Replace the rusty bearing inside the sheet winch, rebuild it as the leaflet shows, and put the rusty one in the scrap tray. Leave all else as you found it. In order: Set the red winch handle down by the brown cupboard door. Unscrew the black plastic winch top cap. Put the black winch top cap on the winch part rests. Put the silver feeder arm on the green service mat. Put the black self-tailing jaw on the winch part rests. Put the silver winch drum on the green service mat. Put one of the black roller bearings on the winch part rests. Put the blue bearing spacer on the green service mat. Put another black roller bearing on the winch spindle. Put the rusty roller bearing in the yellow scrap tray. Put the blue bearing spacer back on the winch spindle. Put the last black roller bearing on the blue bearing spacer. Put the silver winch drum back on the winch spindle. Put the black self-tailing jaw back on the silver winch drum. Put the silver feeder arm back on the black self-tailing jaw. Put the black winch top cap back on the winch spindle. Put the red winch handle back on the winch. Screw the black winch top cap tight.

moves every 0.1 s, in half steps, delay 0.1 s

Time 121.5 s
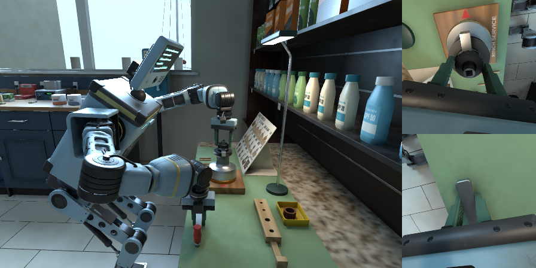C516 R499639433501599513600500495022e442564378 L527591513500600500408500539054e495538584

L500500500500562500490e503506499
L500500500500594500490
L500500500500610500490e502508501
L500500500500612500500
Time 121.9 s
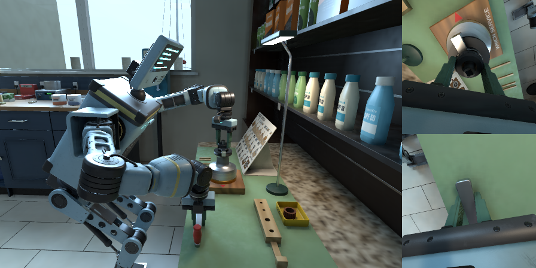C516 R499639433501599513600500495022e442564378 L527591513500600500432500573049e496540584

L500500500500612500500
L499500502500612500500e502510501
L499500502500612500500
L499502502498612499500
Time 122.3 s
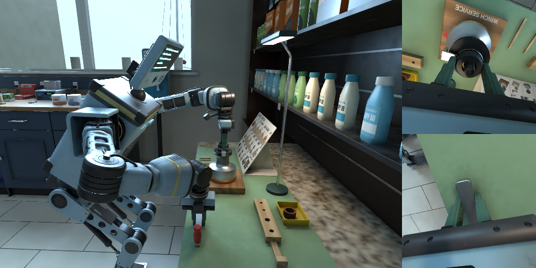C516 R499639433501599513600500495022e442564378 L527591513500600500509500600049e497542584

L499502502498610499500e503510503
L499502504500610500500
L499502504500612500500
L499502504500612500500e501506503
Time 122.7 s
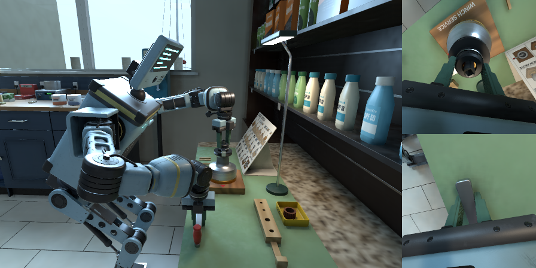C516 R499639433501599513600500495022e442564378 L527591513500600500573500569049e497544584

L501502504500612500500
L501502504500612500500
L501502504500610500500e501508504
L501502504498610499500
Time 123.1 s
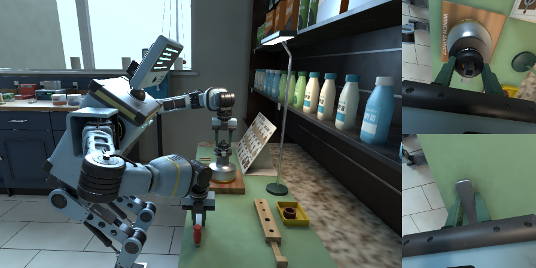C516 R499639433501599513600500495022e442564378 L527591512500600500598500481049e497547583

L502502505498612499500
L502502505499612497500e502502501
L503502503499612497500
L503502503499610497500
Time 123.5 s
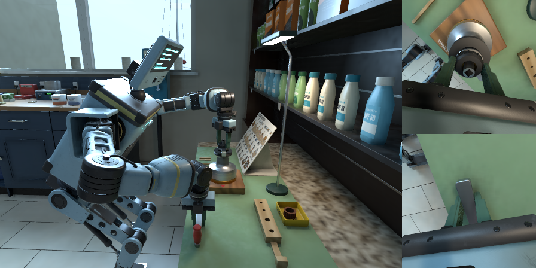C516 R499639433501599513600500495022e442564378 L527591513499600500552501415049e498548583

L503502503499610497500e501504503
L503502503498612499500
L504502501498612499500
L504502501496608499500e500504506
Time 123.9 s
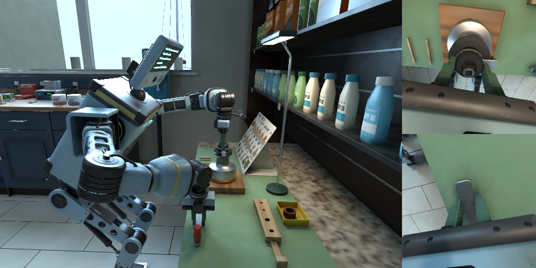C516 R499639433501599513600500495022e442564378 L527592513499600501472501404049e498549583

L504502501496592499500
L504502501498570499500
L502502501497540501500
hold
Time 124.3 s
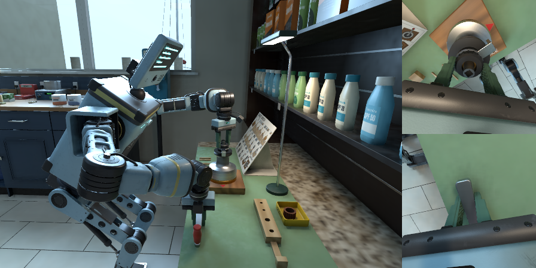C516 R499639433501599513600500495022e442563379 L527592513500600501418501443049e498550583

hold
hold
L502502501499464502514
L502502501499428502506
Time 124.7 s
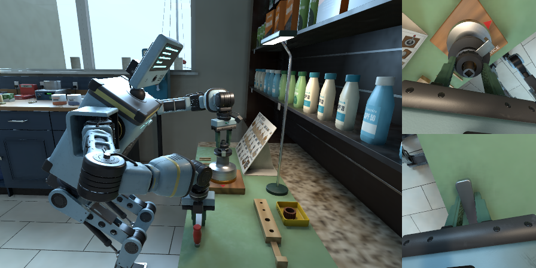C516 R499639433501599513600500495022e442563379 L527592513500600501414500449049e498550583

L502500501497404501500e501496503
L500498500500394500500
L500498500500390500500e499492502
L501498498500388500500
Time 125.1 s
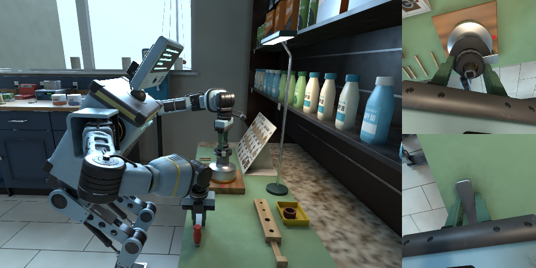C516 R499639433501599513600500495022e442564378 L527592513500600500463500407055e498550584

L500502500500388500500
L500502500500388500500e497490501
Re500496500 L500500500499388502500
L500500500499390502500e500494500
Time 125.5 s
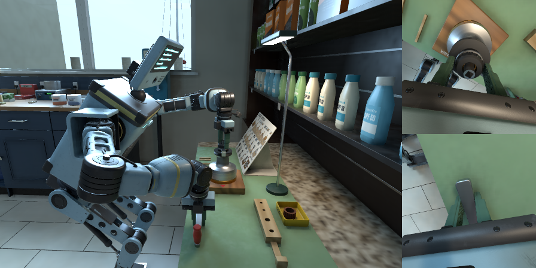C516 R499639433501599513600500495022e442563378 L527592513500600500544500410055e498548584

L500504500501390503500
L501496498502388501500e496484499
Re500492500 L498498499500388500500
L500500500500388500500
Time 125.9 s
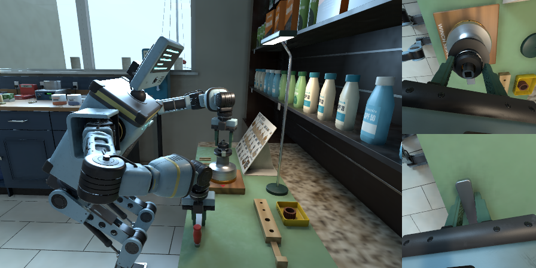C516 R499639433501599513600500495022e442564378 L527592513500600500593500462055e497546584

L499504502501388503500e500492500
L501498498500390500500
L500500500500390500500
L500500500500388500500e498490499
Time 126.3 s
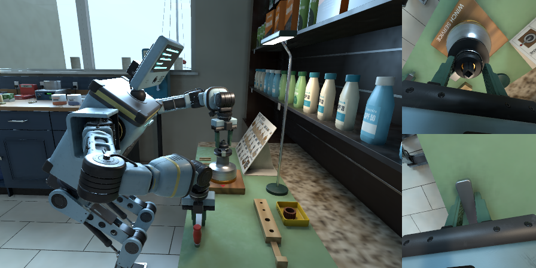C516 R499639433501599513600500495022e442564378 L527592513500600500590500544055e497545584

L500500500499388502500
L500500500499390502500
L500500500499388502500e498490499
L500500500500388500500
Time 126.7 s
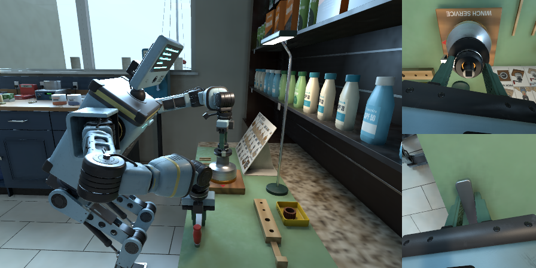C516 R499639433501599513600500495022e442564378 L527592513500600500519500598055e497543584

L500500500502388501500e496486499
L500500500501390503500
L501500498500390500500
L500500500500396500500e496484501
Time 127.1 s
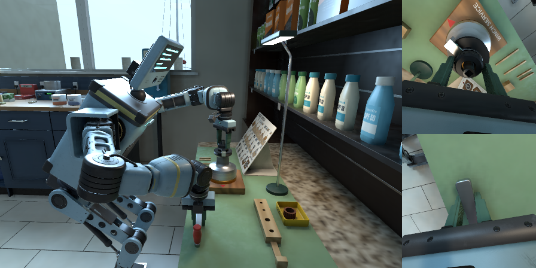C516 R499639433501599513600500495022e442564378 L527592513499600500440499580055e496540584

L500500500500430500500
L500498500500470500460
L500500500500504500460
L500500500500526500460
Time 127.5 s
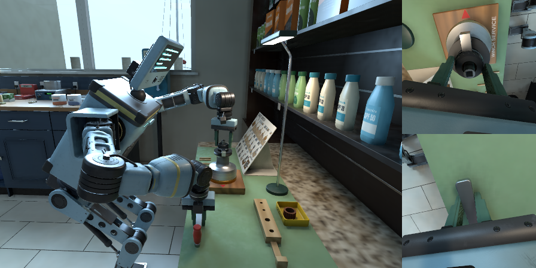C516 R499639433501599513600500495022e442564378 L527592513500600500408500539055e496538584

L500500500500562500500
L500500500500594500500e501508503
L500502500500608500500
L500502500500610500460
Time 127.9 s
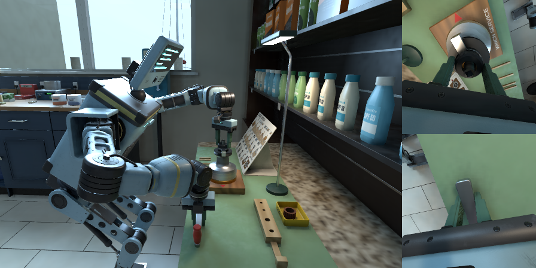C516 R499639433501599513600500495022e442564378 L527592513500600500432500574048e496540584

L499502502498612499490e502510505
L499502502498612499490
L499502502498612499490
L499502502498612499500
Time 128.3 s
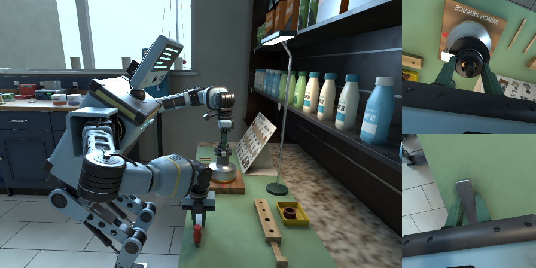C516 R499639433501599513600500495022e442563378 L527592513500600500509500600047e497542584

L499502502498612499500e502510505
L499502502498612499500
L499502502498612499500
L501502503498612499500e501504504
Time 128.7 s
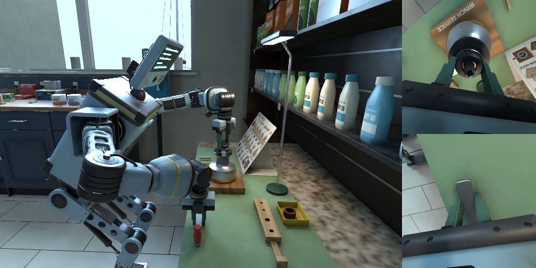C516 R499639433501599513600500495022e442564378 L527592513500600501580500560047e497545583

L501502503498610499500
L501502504498610499500
L501502504498612499500
L501502503498612499500e501504503
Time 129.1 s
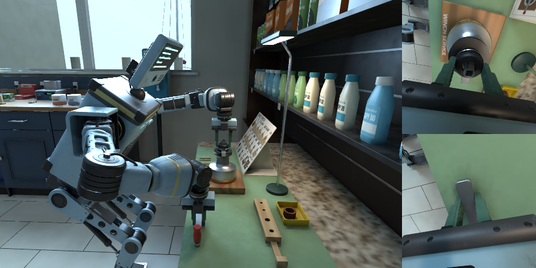C516 R499639433501599513600500495022e442563379 L527592513500600500598500482047e497546583

L501502503498610499500
L503502503498610499500
L503502503498612499500
L503502503498612499500e501504503
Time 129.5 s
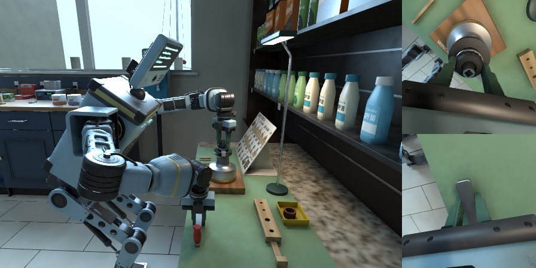C516 R499639433501599513600500495022e442563379 L527592513500600501552501415047e498548583

L503502503498612499500
L503502503498610499500
L503502503498610499500
L503502503498608499500e502500501
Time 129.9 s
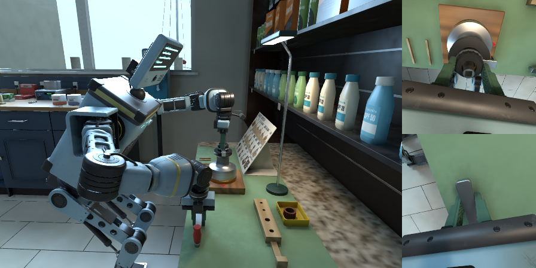C516 R499639433501599513600500495022e442563379 L527592513500600501472501404047e498549583

L502502501497592501500
L502502501497570501500
L502502501497540501500
hold
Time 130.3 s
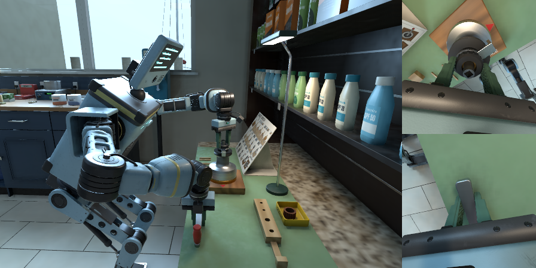C516 R499639433501599513600500495022e442563378 L527592513500600501418501443047e498550583

L502502501497502501500
hold
L502502501497494501514
L502502501497464501508
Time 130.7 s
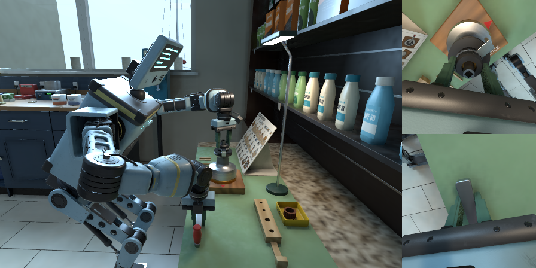C516 R499639433501599513600500495022e442563378 L527592513500600501414501449047e498550583

L502502501499430502500
L500500500500406500500e499494504
L498500499500394500500
L500498500500390500500e499494504
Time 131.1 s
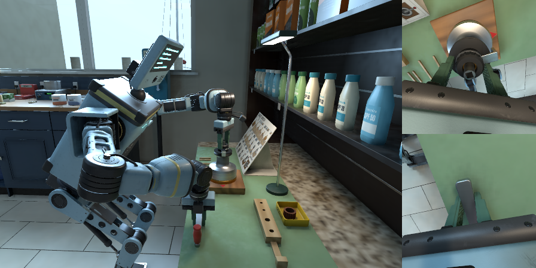C516 R499639433501599513600500495022e442564378 L527592513500600500454500411055e498550583

L500498500500390500500
L500500500500388500500e499492502
L500500500499388502500
L500500500499388502500
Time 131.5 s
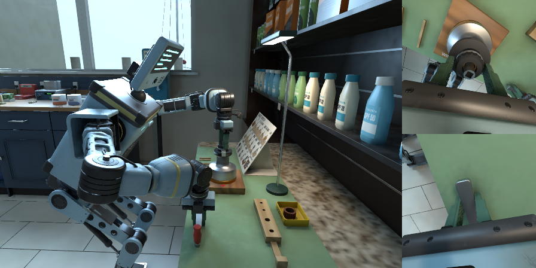C516 R499639433501599513600500495022e442564378 L527592513500600500534500406055e498549584

L500498500500388500500e497488501
L500500500502390501500
L500500500502390501500
L500504500499388502500e500496500
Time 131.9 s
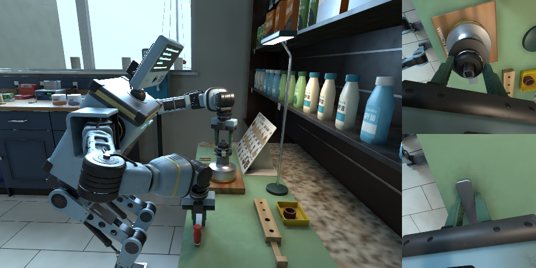C516 R499639433501599513600500495022e442564378 L527592513500600500593500462055e497547584

L501500498500388500500
L500498500500388500500e498486499
L500500500500390500500
L500500500500390500500
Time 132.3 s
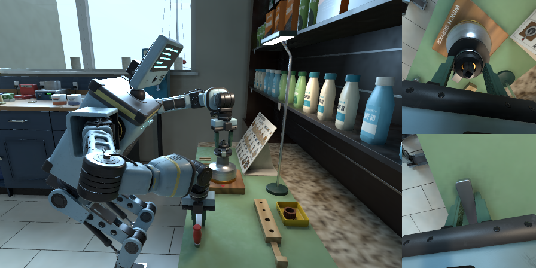C516 R499639433501599513600500495022e442563378 L527592513500600500590500543055e497545584

Re502500501 L500502500499388502500e498494499
L500500500499388502500
L500500500500388500500
Re502500501 L500500500500388500500e497486501
